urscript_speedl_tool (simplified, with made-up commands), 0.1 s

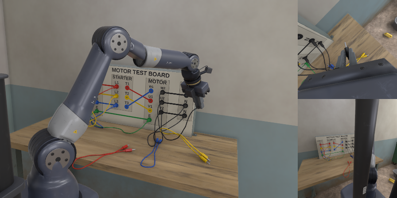R 239 276 1016, 37 87 34, 68 -1 -73, 12. Base. Camera 503, 1 25 97, 100 -5 0

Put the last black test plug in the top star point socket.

speedl(in_tool([0.132, -0.146, -0.058, 0.39, 0.00, -0.62]), a=5)
rq_move(254)
set_base([0.000, 0.000, 0.00])
